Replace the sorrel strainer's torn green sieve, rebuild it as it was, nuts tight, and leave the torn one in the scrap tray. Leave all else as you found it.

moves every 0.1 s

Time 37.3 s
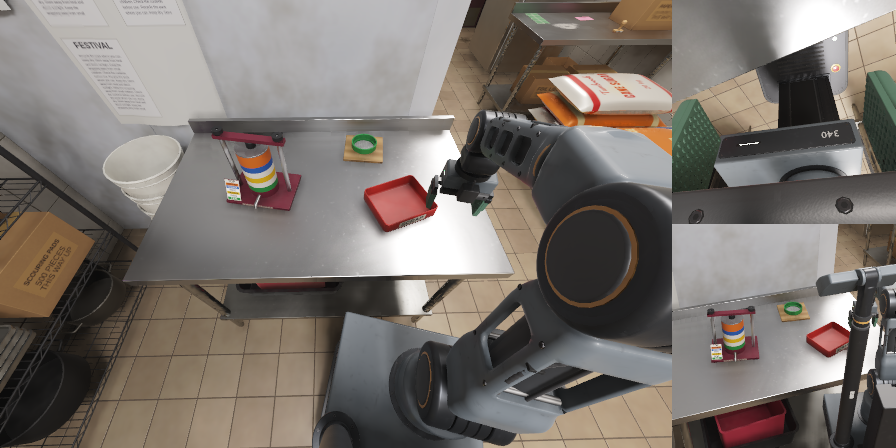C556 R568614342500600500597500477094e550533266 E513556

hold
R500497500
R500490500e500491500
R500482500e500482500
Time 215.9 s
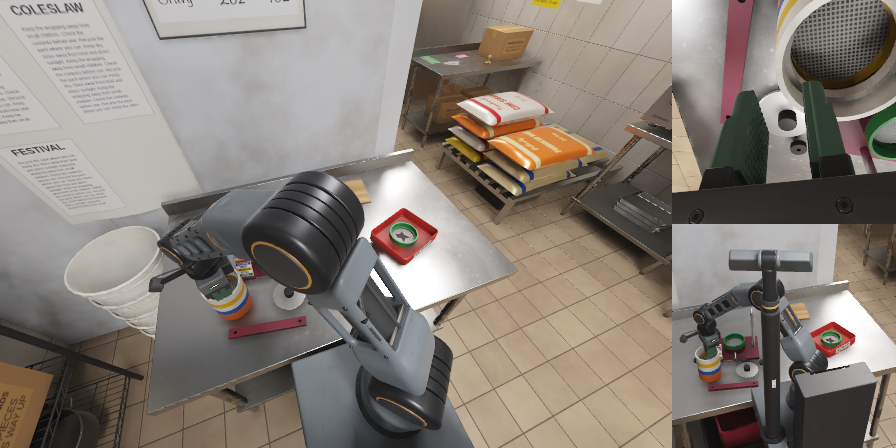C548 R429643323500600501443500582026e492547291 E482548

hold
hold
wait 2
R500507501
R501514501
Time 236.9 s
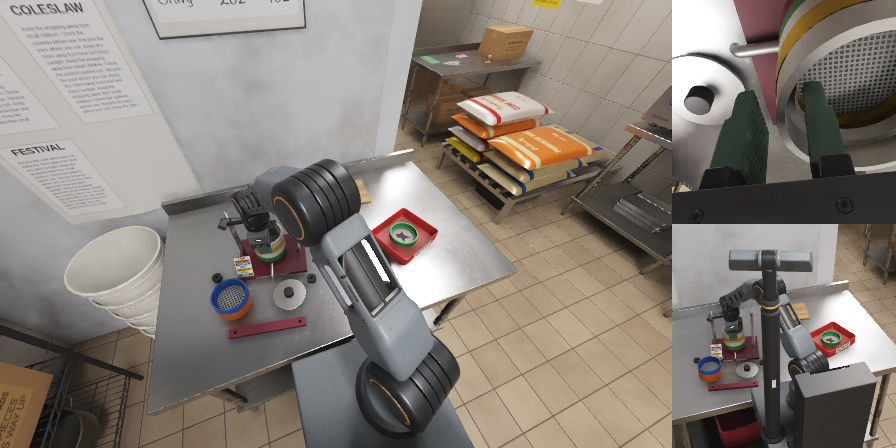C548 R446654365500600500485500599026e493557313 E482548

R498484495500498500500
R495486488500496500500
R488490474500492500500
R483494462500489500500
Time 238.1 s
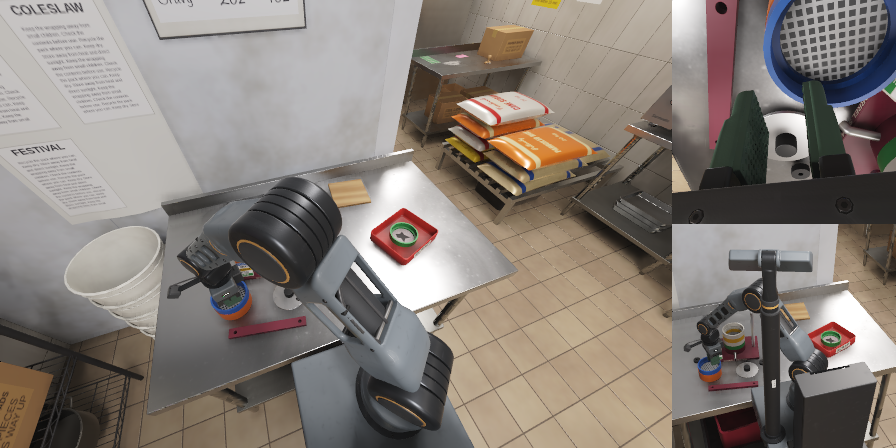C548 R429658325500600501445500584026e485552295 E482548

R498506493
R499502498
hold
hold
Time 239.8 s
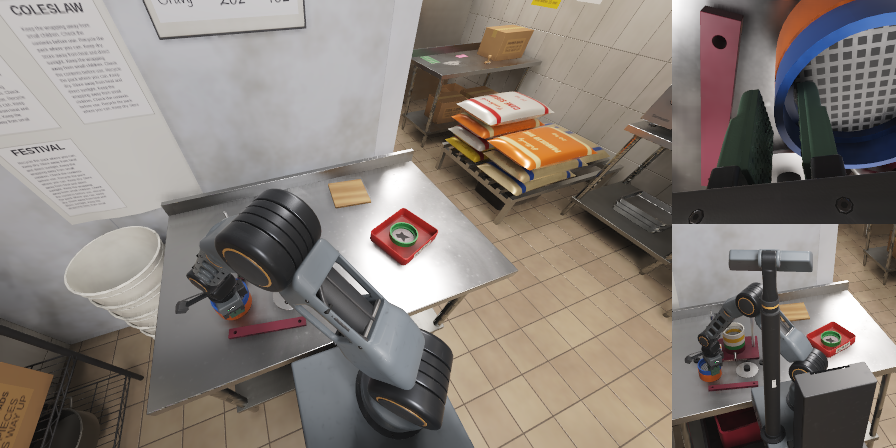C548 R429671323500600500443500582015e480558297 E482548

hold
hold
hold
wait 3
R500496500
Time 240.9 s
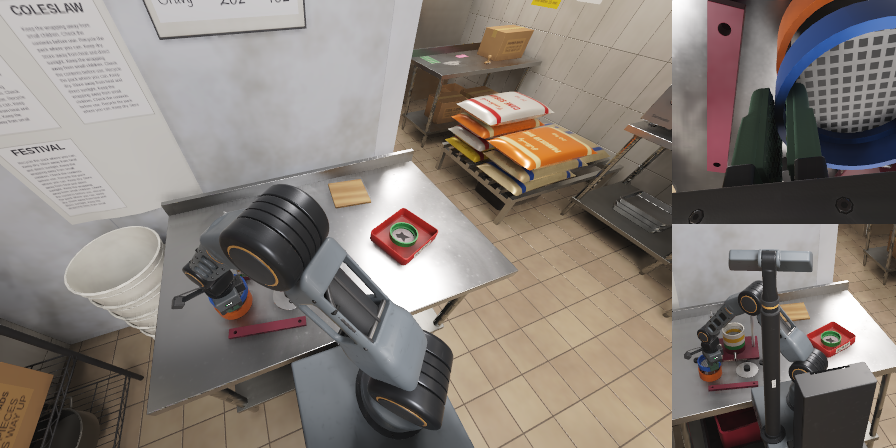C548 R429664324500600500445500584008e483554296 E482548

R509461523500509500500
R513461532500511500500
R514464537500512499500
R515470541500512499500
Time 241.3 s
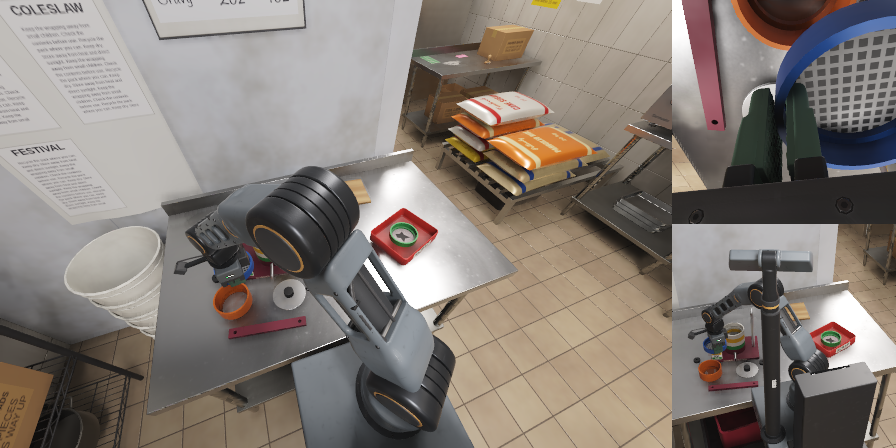C548 R434648336500600500459500591008e491549297 E482548

R517476544500512500500
R518483547500512500500
R518491549501512500500
R517502543501511500500
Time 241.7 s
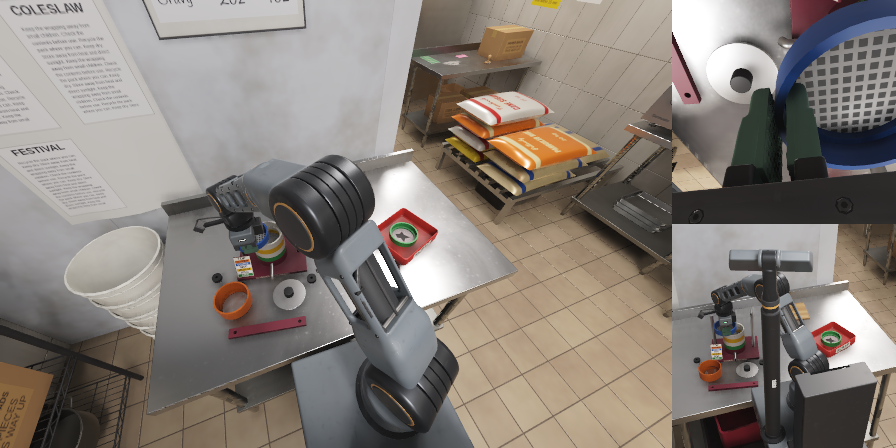C548 R442640356500600500476500597008e495550304 E482548

R515510534500509500500
R509514520500505500500
R503513508501502500500
R500508500501501500500
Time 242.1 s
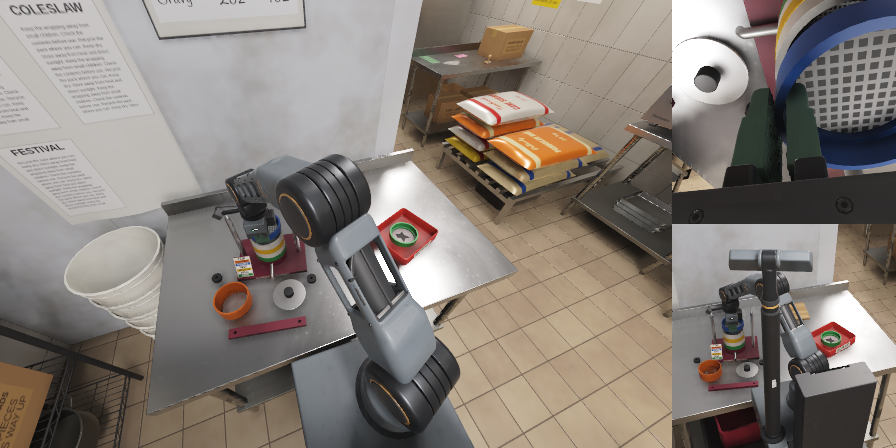C548 R446645366500600500485500599008e495554310 E482548

hold
hold
hold
R500503500
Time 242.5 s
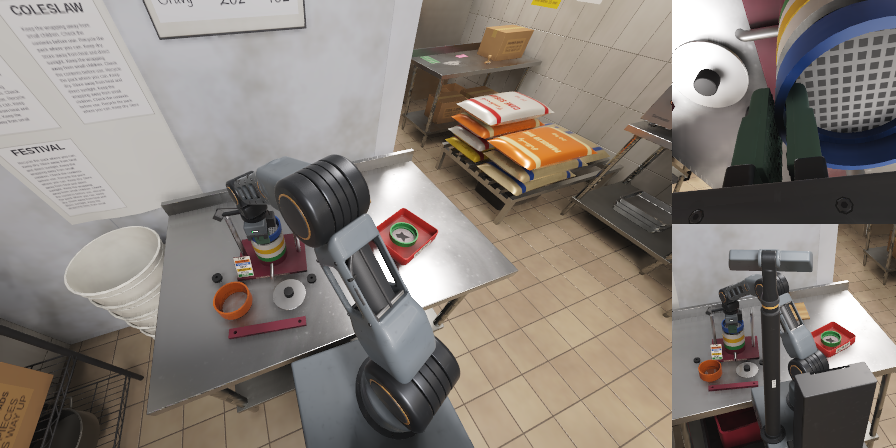C548 R446646365500600500485500599008e495554310 E482548

R500507501
R500509501
R500508500
hold
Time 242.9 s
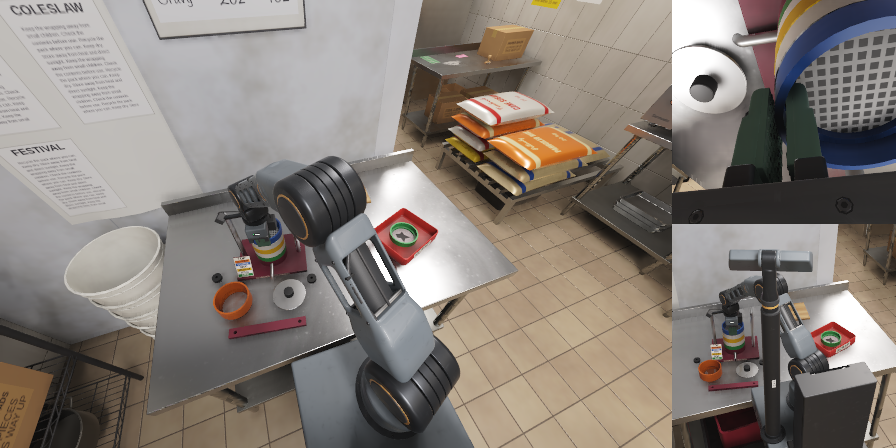C548 R446649366500600500485500599008e494555311 E482548

hold
hold
R500500500500500500518
hold
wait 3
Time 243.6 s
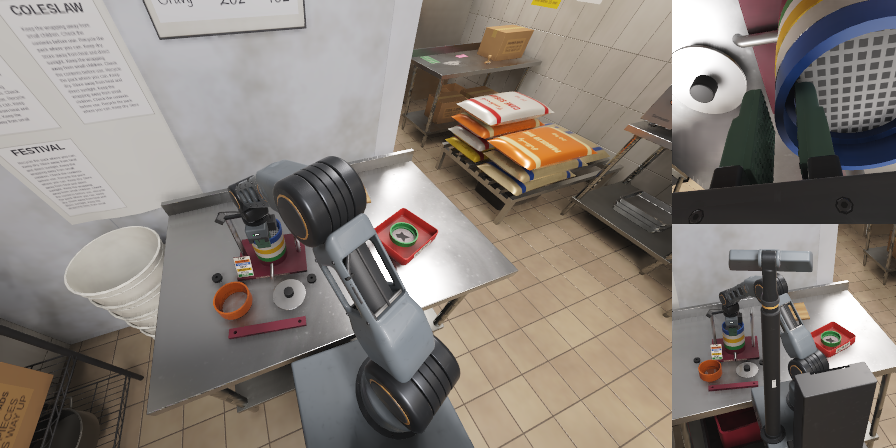C548 R446649366500600500485500599022e494555311 E482548

hold
hold
hold
R500495500
R500488500
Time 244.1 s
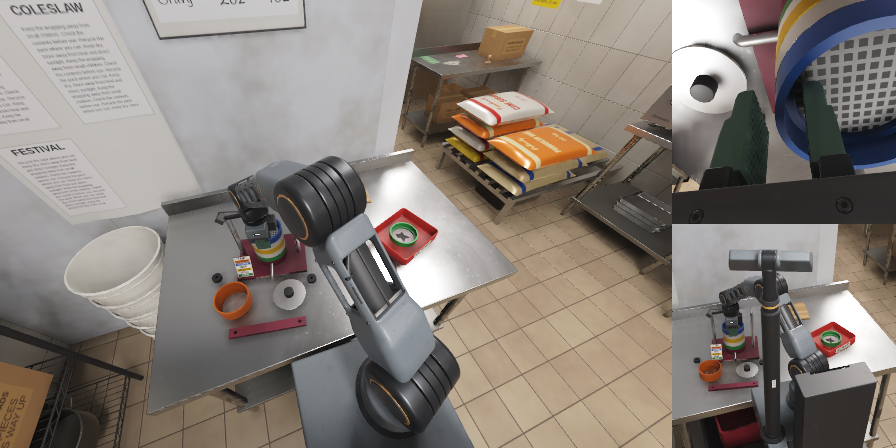C548 R446649365500600500485500599026e494555311 E482548

R500483498500499500500
R498483494500497500500
R494489484500495500500
R490498472500492500500
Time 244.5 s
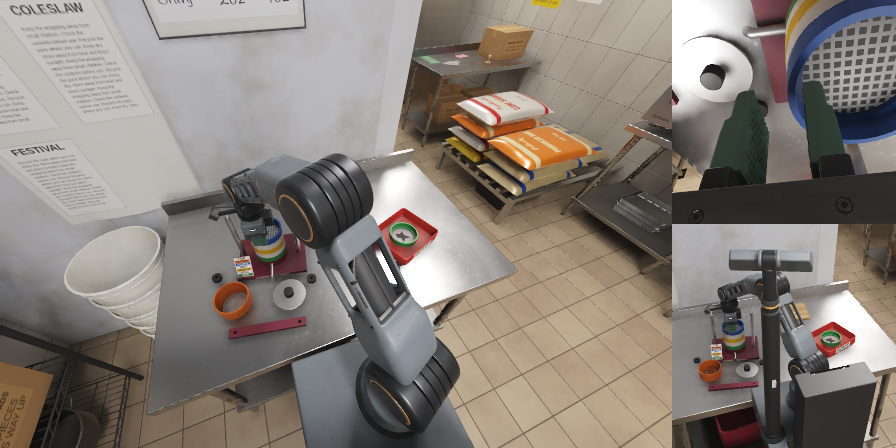C548 R445642362500600500481500598026e495552308 E482548

R486507462500490500500
R484514458500489500500
R483519457500488500500
R483522458500488500500
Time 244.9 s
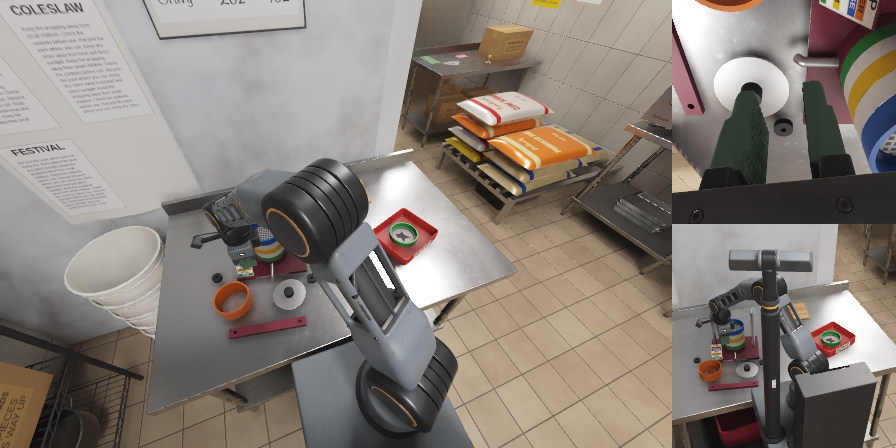C548 R438647345500600501465499594026e493550301 E482548

R483525459499488500500
R484527461499488500500
R485527465500489500500
R488525470500491500500
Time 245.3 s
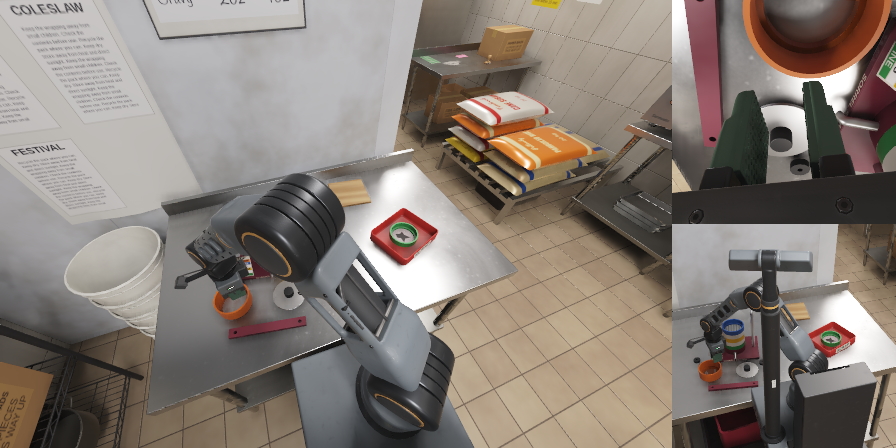C548 R431659329500600500449500586026e486553297 E482548

R492519480500493500500
R496513490500496500500
R498507496
R499502499499499500500
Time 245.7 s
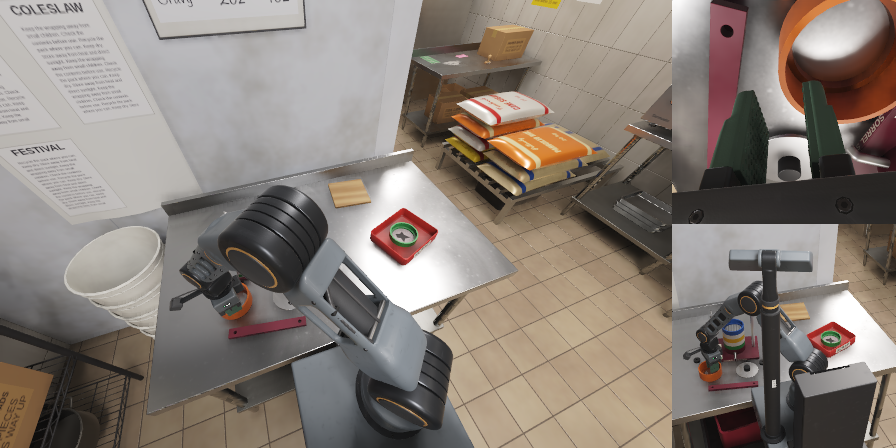C548 R429665323500600501444500583026e482555295 E482548

hold
hold
R501506501
R501513501
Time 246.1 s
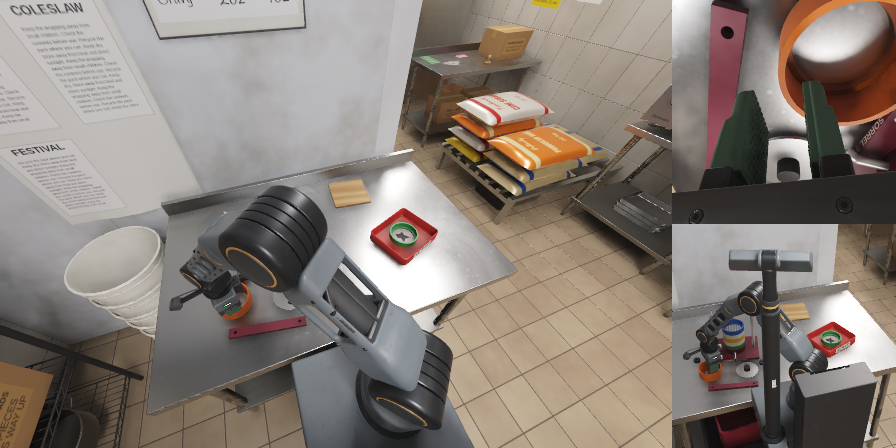C548 R428666323500600500443500582026e481556296 E482548

R501519501
R500521501
R501519501
R500514501
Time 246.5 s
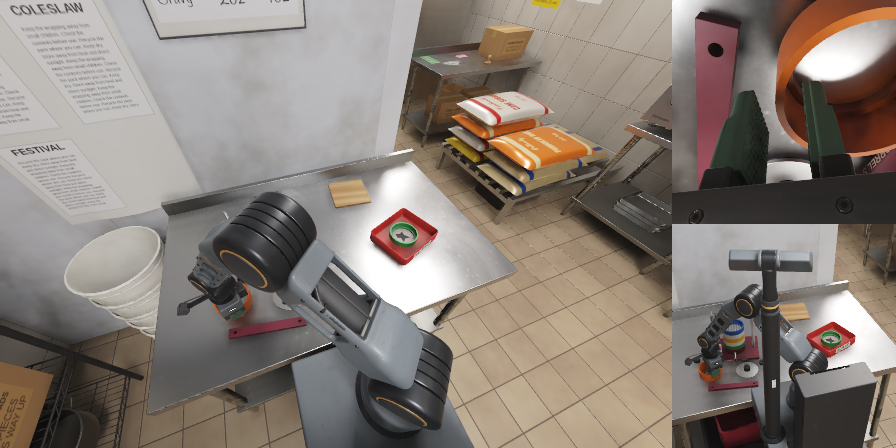C548 R429674323500600500443501582026e478560298 E482548

R500508500
hold
hold
R500499500500500500474
hold
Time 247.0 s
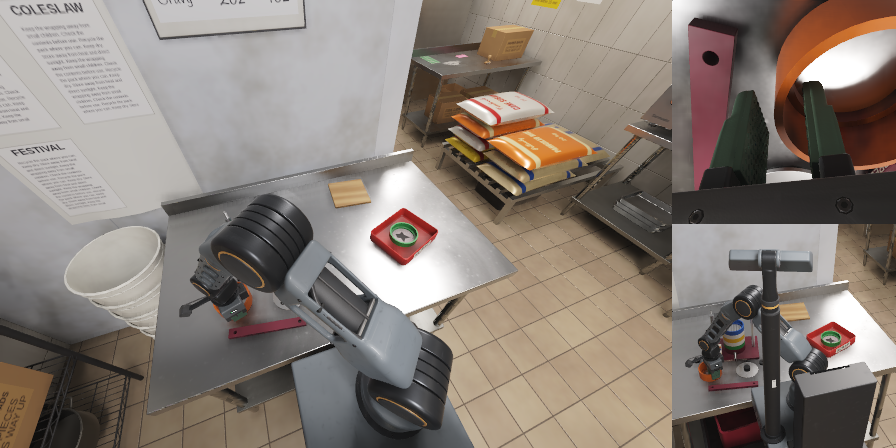C548 R429676323500600500443500582026e477561298 E482548

hold
hold
hold
hold
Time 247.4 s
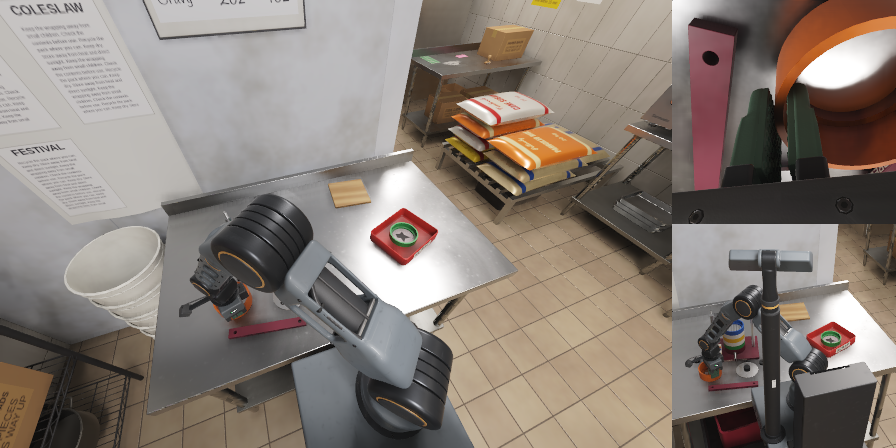C548 R429676323500600500443500582008e477561298 E482548

hold
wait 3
R501494500
R501486500500501500500
R504475502500503501500
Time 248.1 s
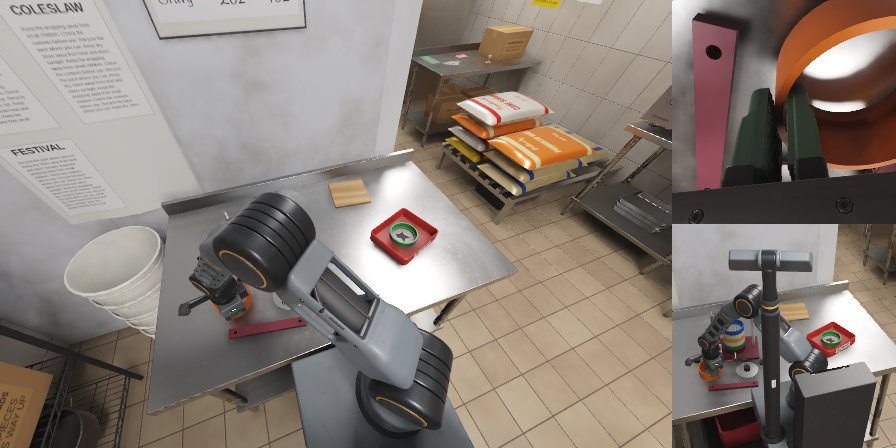C548 R429673323500600500443500582008e478560298 E482548

R508465505500506500500
R512456508500508500500
R513453511500509500500
R512453515500509500500
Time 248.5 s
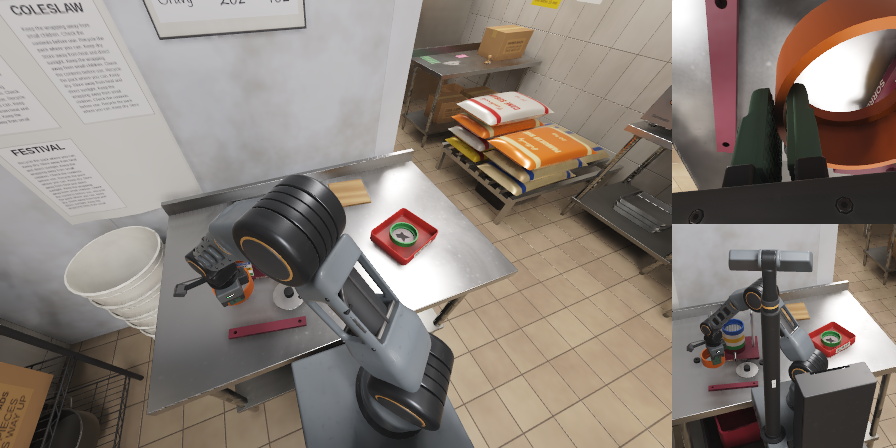C548 R433656326500600500453500588008e489550295 E482548

R510454519500509500500
R509457526500509499500
R510462533500509499500
R511469540500510500500
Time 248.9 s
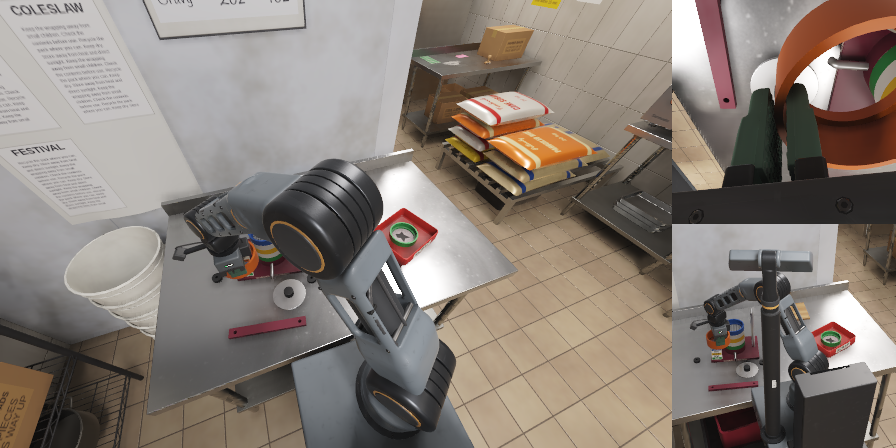C548 R438638337500600500465500594008e497545295 E482548

R512477545501510500500
R513487548501509500500
R513496548500509500500
R512504540500508500500
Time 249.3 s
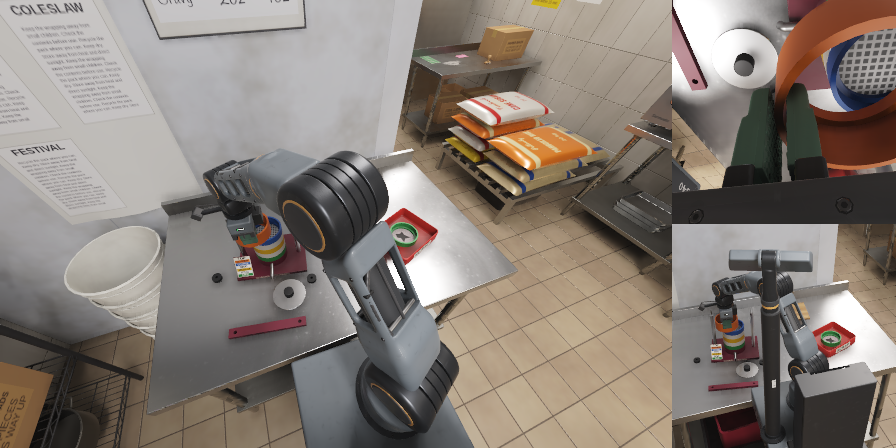C548 R443631357500600499479501598008e498548302 E482548

R510508531501506500500
R506510517501503500500
R502510506
R500507501
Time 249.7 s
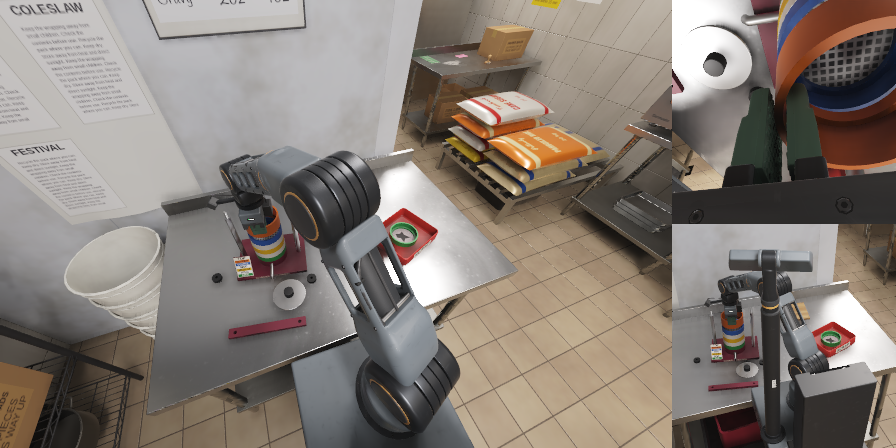C548 R446635366500600500485500599008e497551307 E482548

hold
hold
hold
R500503499500501500500
R500507499
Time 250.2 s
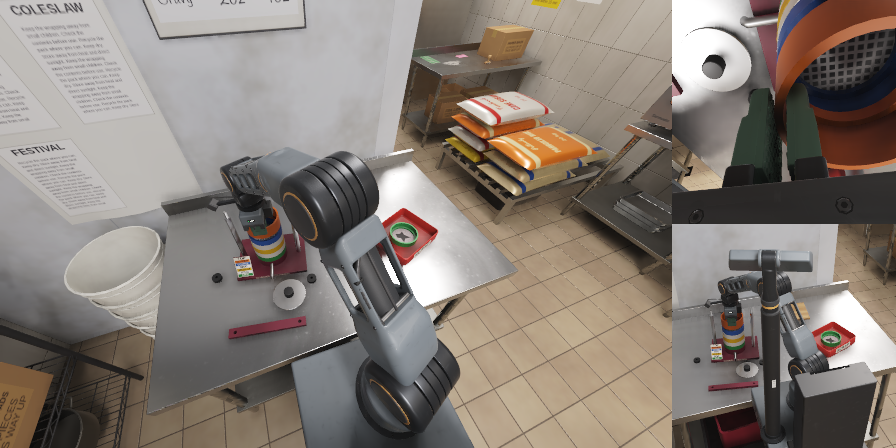C548 R446636365500600500485500599008e497551308 E482548

R500509500
R500507500
R500504500
hold
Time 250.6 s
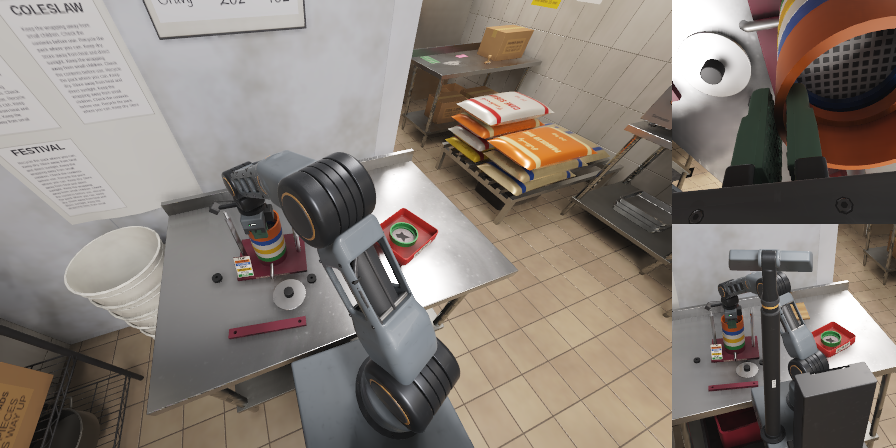C548 R446639365500600500485500599008e496552309 E482548

hold
R500501500500500500518
hold
hold
hold
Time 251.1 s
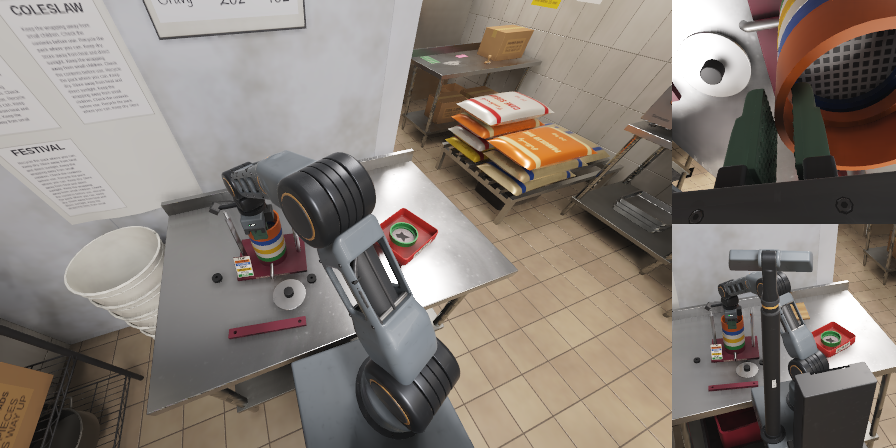C548 R446639365500600500485500599019e496552309 E482548

hold
hold
hold
hold
R501494500
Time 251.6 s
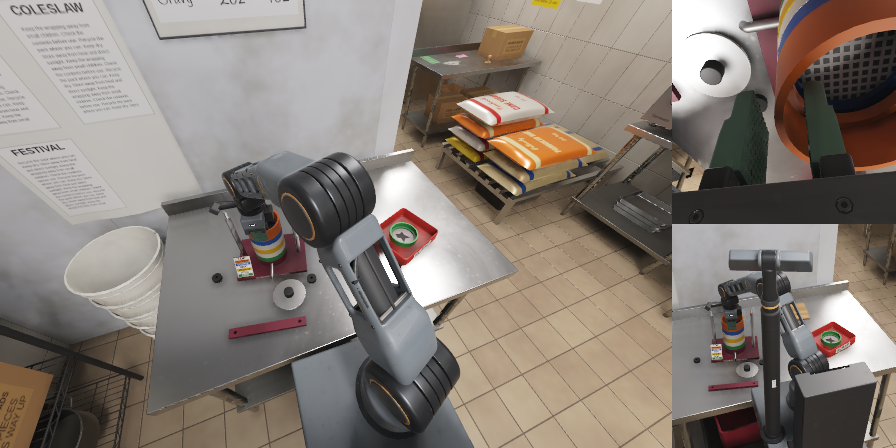C548 R446639365500600500485500599026e496552309 E482548

R501488500500500500520
R502483497
R504483491
R509489480
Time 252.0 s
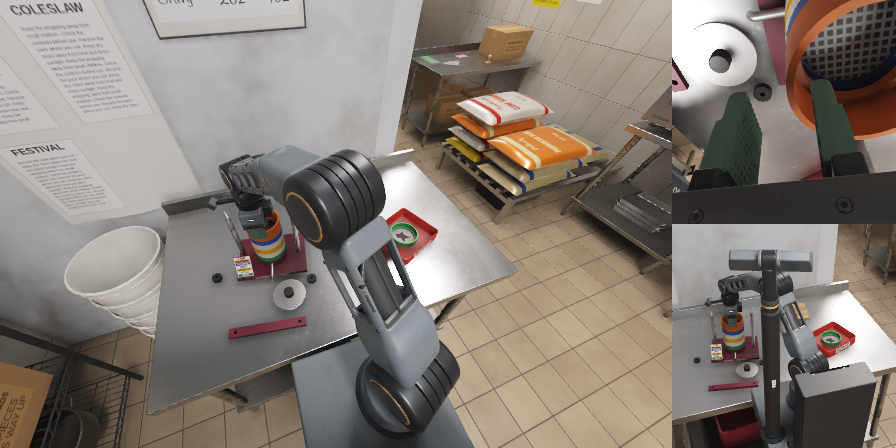C548 R447633363500600500485500599039e499549306 E482548

R514498471
R517513469500499500500
R517527472
R516537478
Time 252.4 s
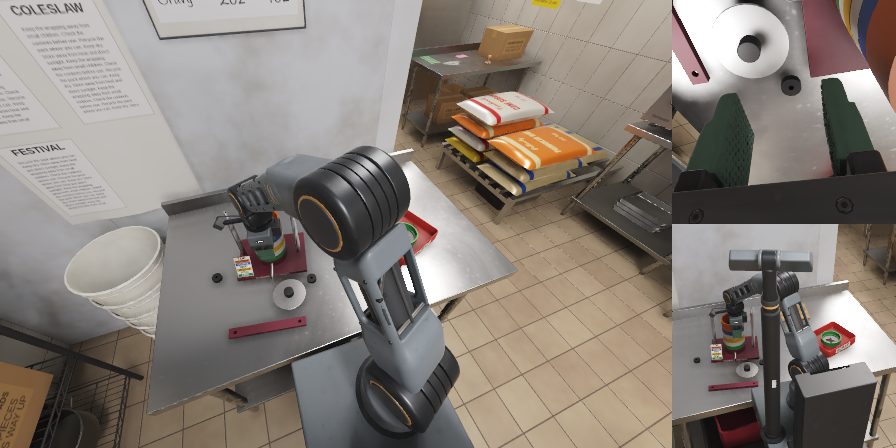C548 R454640350500600500485500599046e503544299 E482548

R515542482
R515545483
R514545484500499500500
R513542485
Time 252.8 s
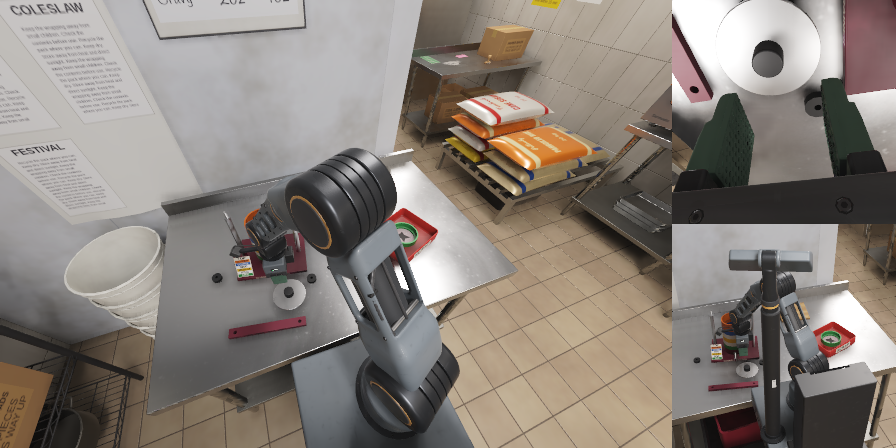C548 R461659343500600500484500599046e501546301 E482548

R511537488
R507527492
R504516496
R502507498
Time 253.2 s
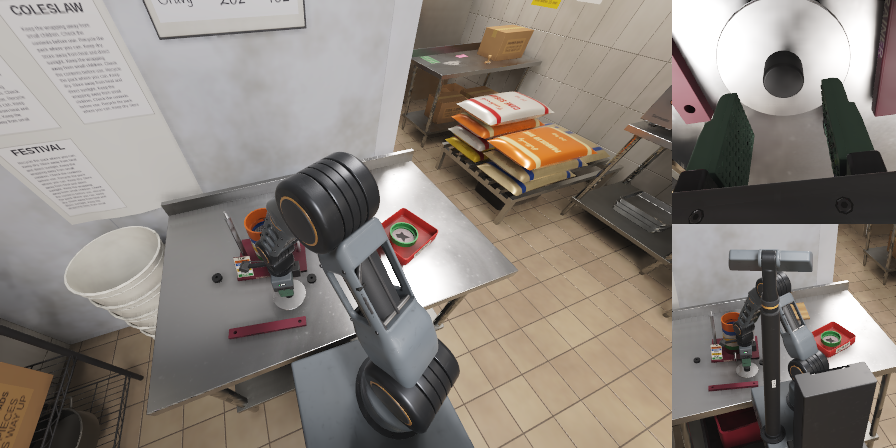C548 R463670340500600500484500599046e497550305 E482548

hold
R500500500
hold
R500501500
R500506500
R500512501
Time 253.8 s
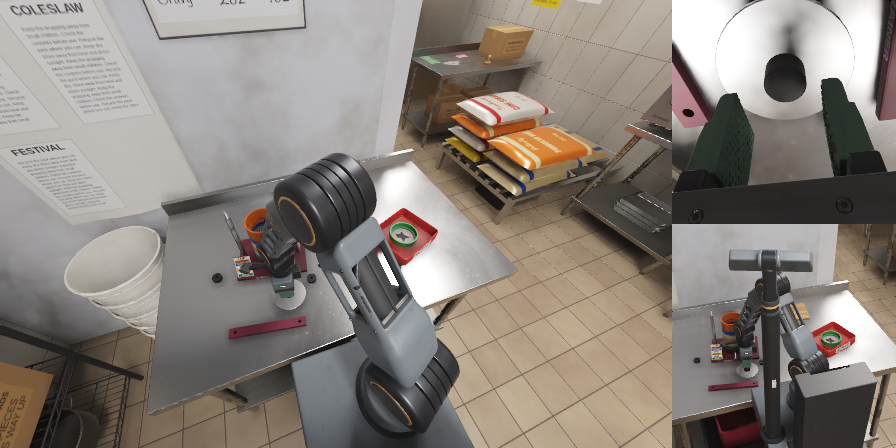C548 R463672340500600500484500599046e496551306 E482548

R500517501
R501520500
R501518500
R500513500
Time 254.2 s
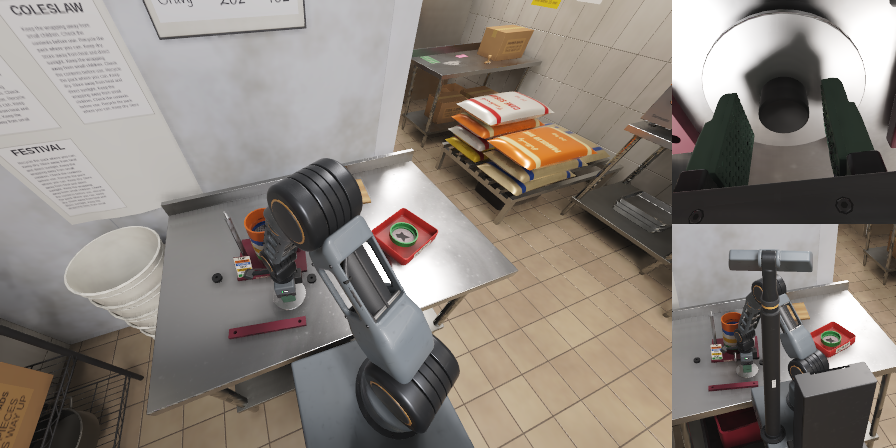C548 R464679340500600500484500599046e492555310 E482548

R500507500
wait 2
R500500500500500500460
R500500500500500500460
R500500500500500500460
hold
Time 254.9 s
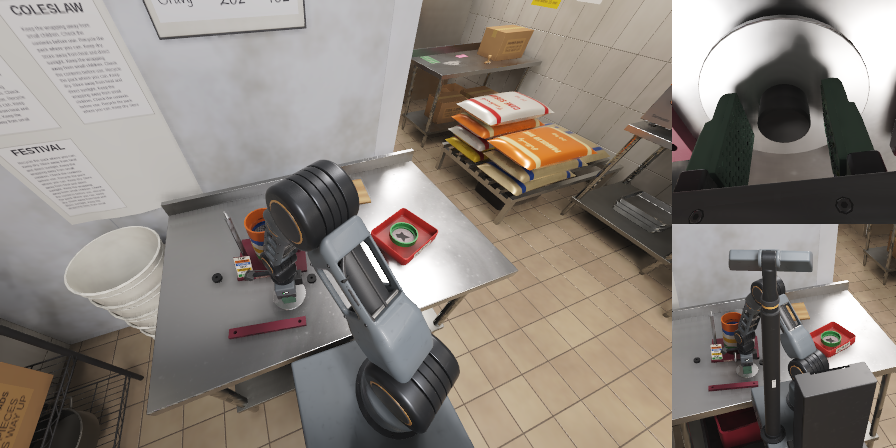C548 R464680340500600500484500599044e492556310 E482548

R500499500500500500460
R500500500500500500465
R500500500
hold
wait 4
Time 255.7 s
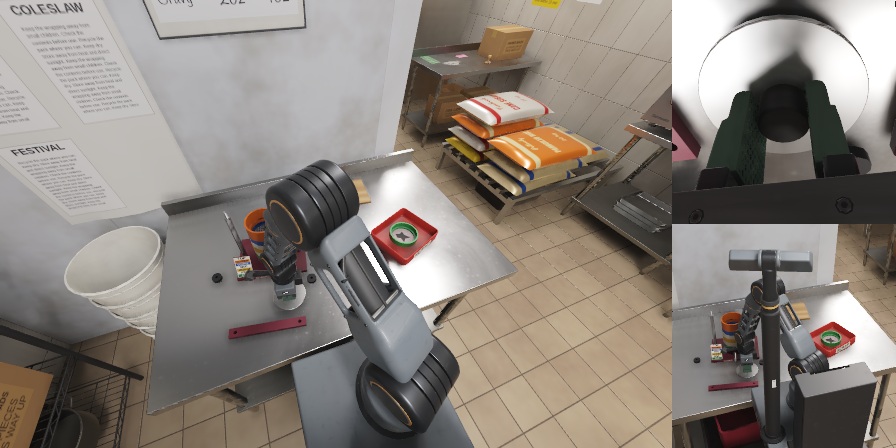C548 R463680340500600500484500599029e492556310 E482548

R500493500
R500484501
R498472505
R496461509
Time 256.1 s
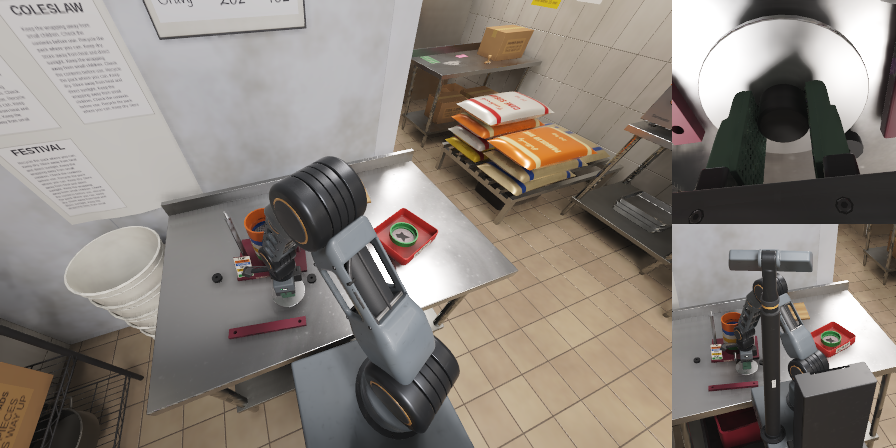C548 R463674341500600500484500599029e494553308 E482548

R494452511
R494446511
R496444510
R496444511
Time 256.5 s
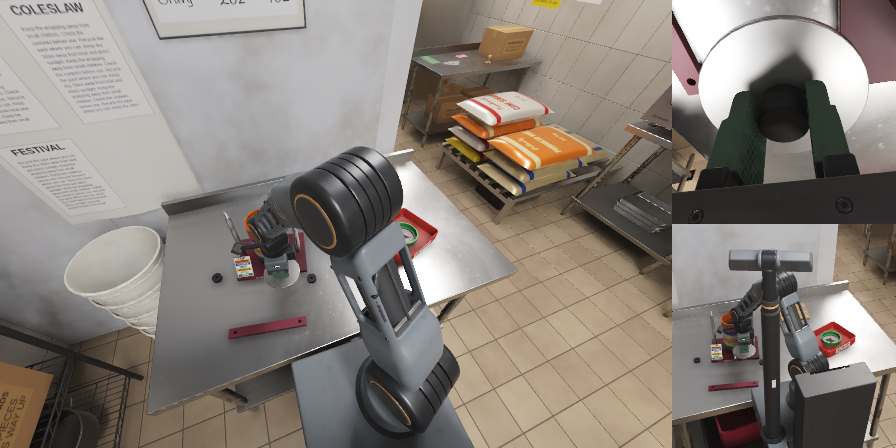C548 R461652345500600500484500599029e503545300 E482548

R494445513
R491449518500501500500
R486457528
R481468537
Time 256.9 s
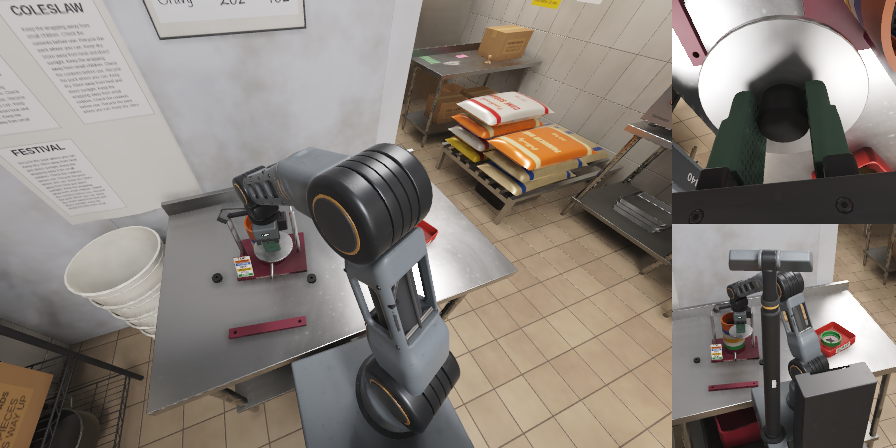C548 R457630353500600500485500599029e507542297 E482548

R477482544
R474494547
R477503542
R482508533
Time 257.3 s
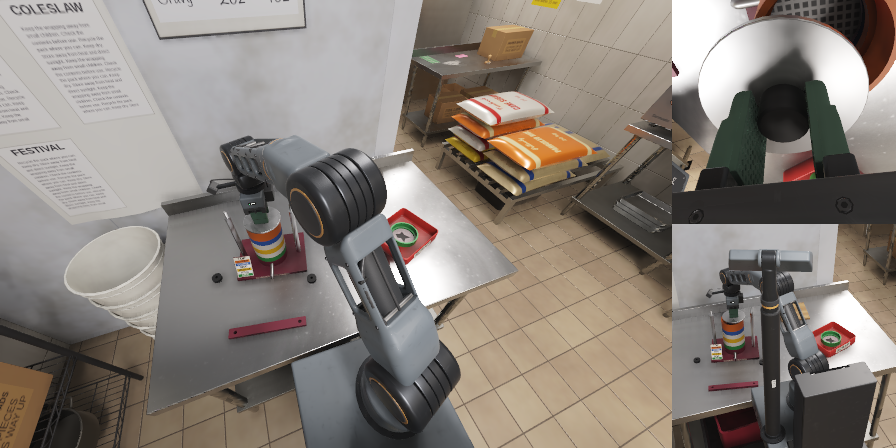C548 R447626372500600500485500599029e498552309 E482548

R489511519
R496511507
R499506501
R500502500
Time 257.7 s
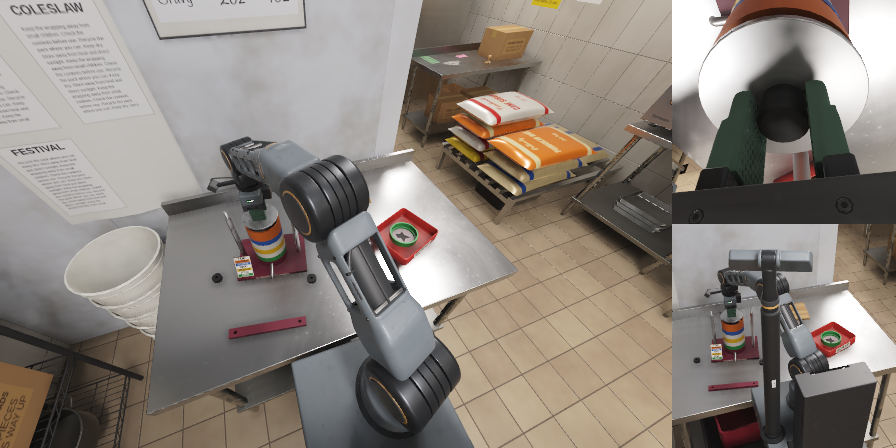C548 R444630377500600500485500599029e495556314 E482548

hold
hold
R501503499500501500500
R501506499
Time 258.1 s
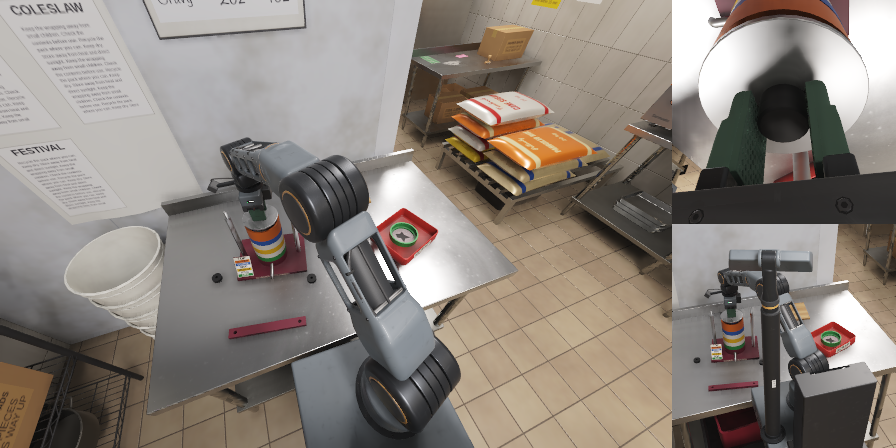C548 R444631377500600500485500599029e495556314 E482548

R501508500
R500507500
R500504500
R500501500
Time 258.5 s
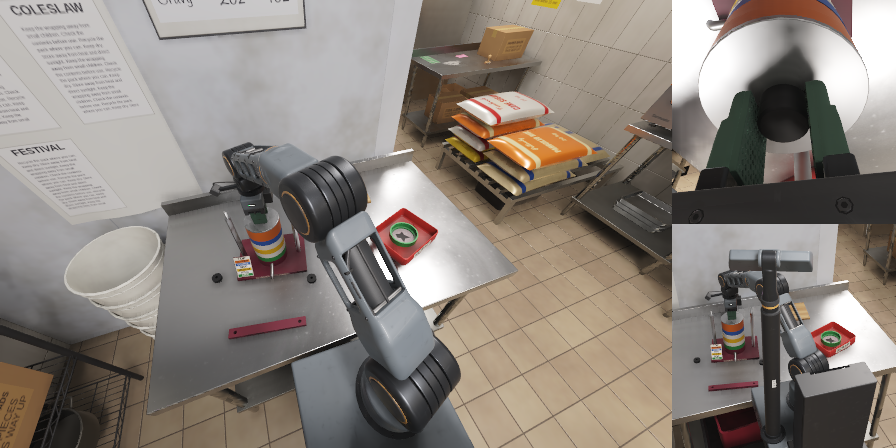C548 R445634377500600500486500599029e495557314 E482548

hold
hold
R500502500500500500517
hold
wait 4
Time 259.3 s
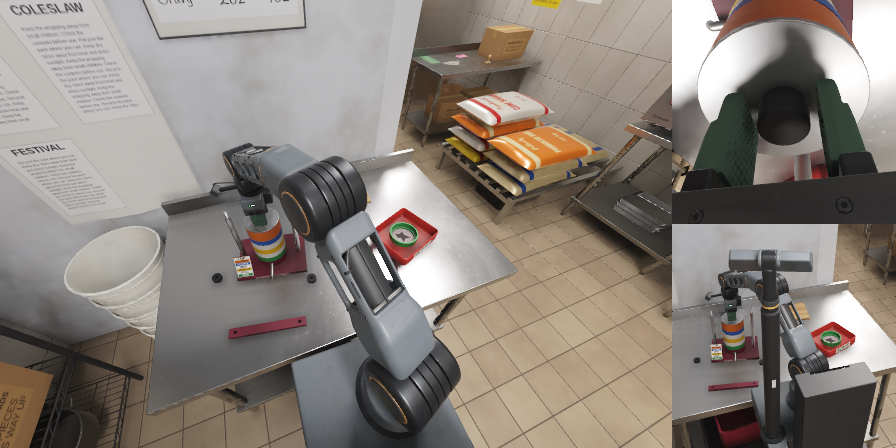C548 R445634377500600500486500599045e495557314 E482548

hold
hold
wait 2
R500493500
R500487499
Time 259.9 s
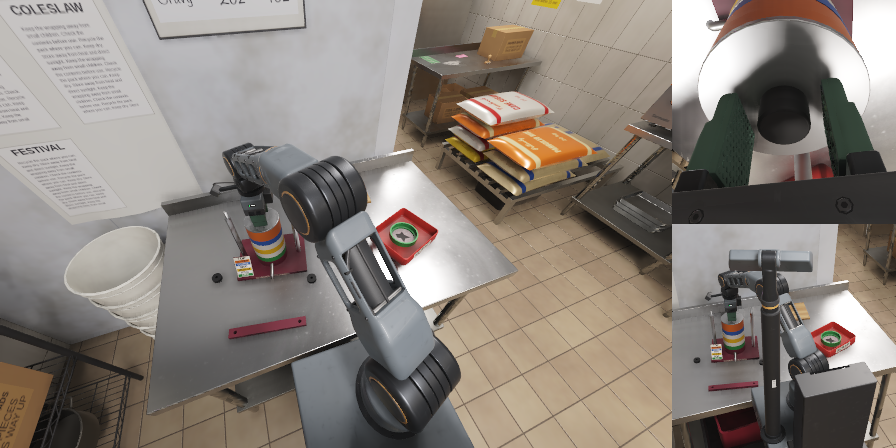C548 R445633377500600500486500599046e495557314 E482548

R501483495
R502483488
R504489474
R506497460
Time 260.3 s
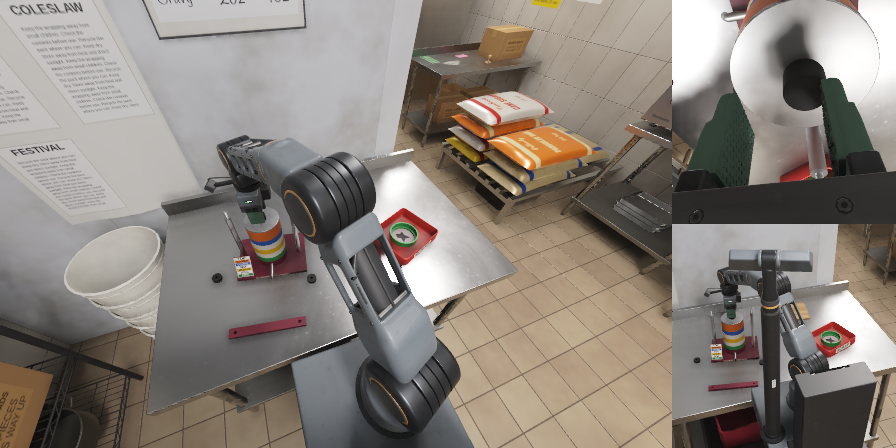C548 R445627371500600500485500599046e497552309 E482548

R507508454
R507518454500499500500
R506527456
R506531458
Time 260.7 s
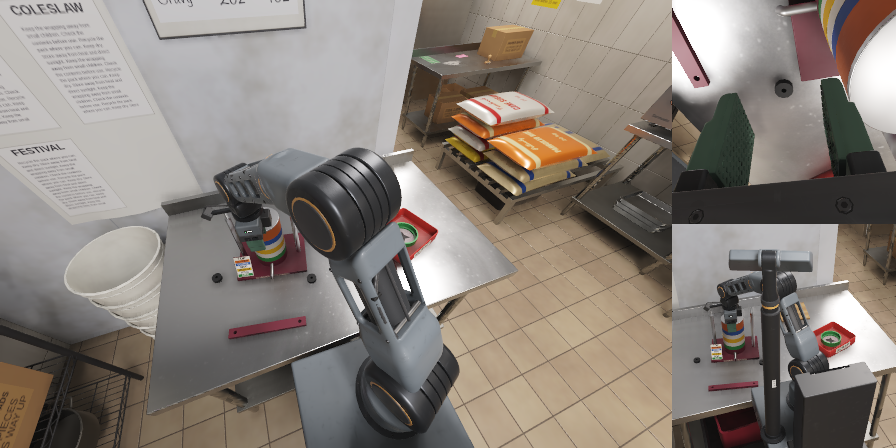C548 R448634352500600501485499599046e501545299 E482548

R505533461499500500500
R504535462
R503536463
R503538463
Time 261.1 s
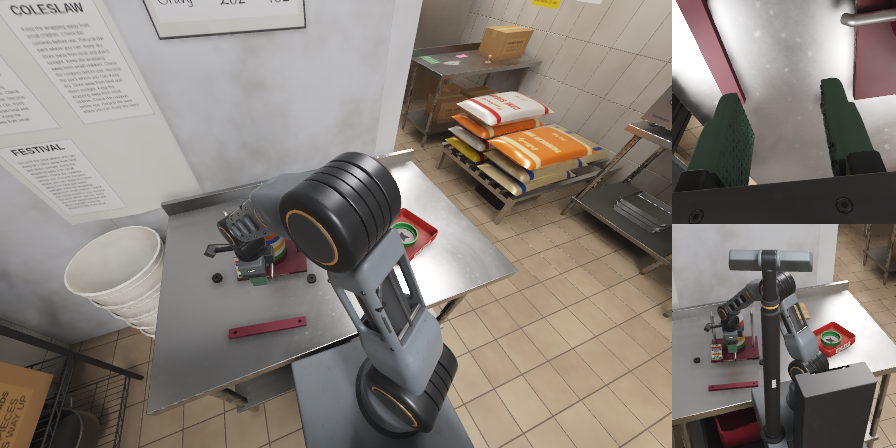C548 R450649335500600500485500599046e500544295 E482548

R503538464
R503538464500499500500
R502535468
R501533472
